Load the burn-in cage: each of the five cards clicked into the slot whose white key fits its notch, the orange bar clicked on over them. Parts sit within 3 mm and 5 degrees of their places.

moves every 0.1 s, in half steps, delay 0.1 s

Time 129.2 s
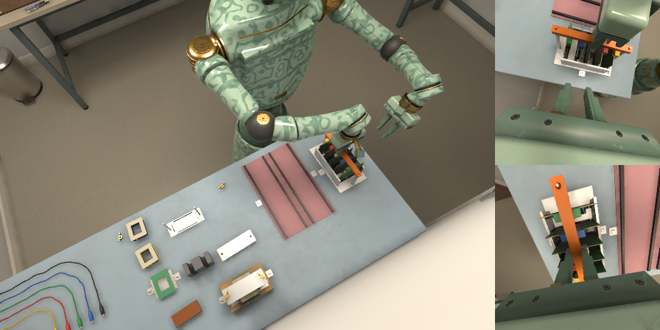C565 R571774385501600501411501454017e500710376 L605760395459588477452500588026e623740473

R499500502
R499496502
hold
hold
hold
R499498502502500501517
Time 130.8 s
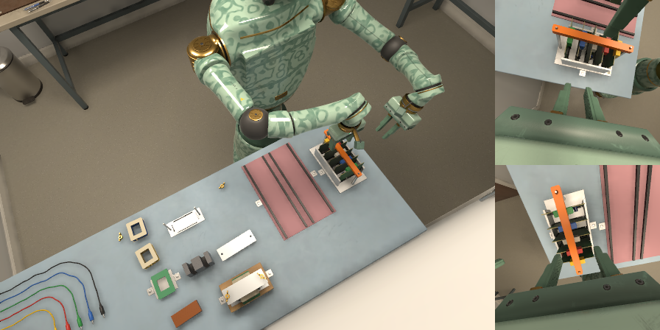C565 R566757385501600501411501454060e494699372 L605760395459588477452500588026e623740473

R441466495501500503510
R456484496
R472492499
R486496498
hold
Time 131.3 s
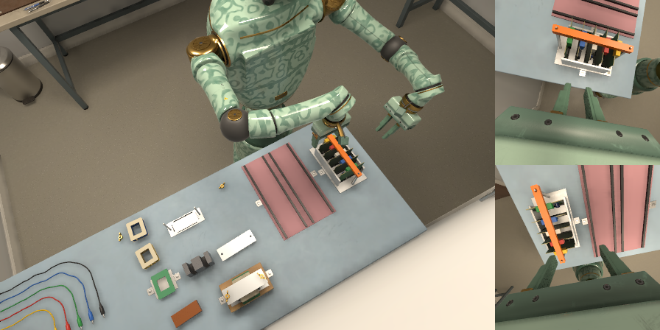C565 R553748383500600502411501454080e482692367 L605760395459588477452500588026e623740473

R499500502500500500500
hold
R499500502
hold
hold
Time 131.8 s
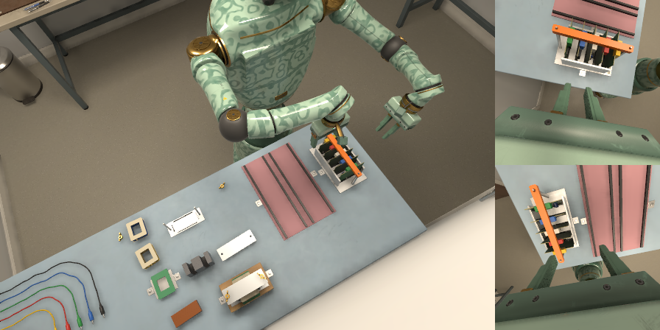C565 R552748383500600502411501454080e482692367 L605760395459588477452500588026e623740473

hold
hold
hold
hold
hold
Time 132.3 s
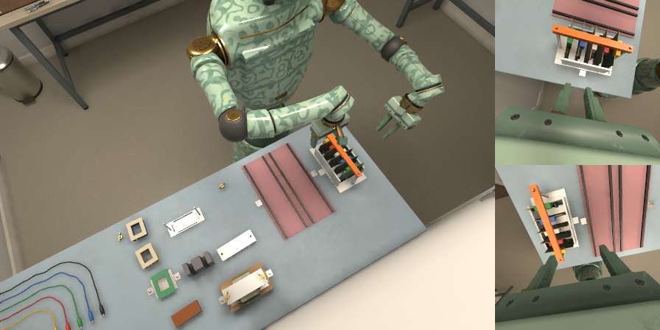C565 R552748383500600502411501454080e482692367 L605760395459588477452500588026e623740473

done
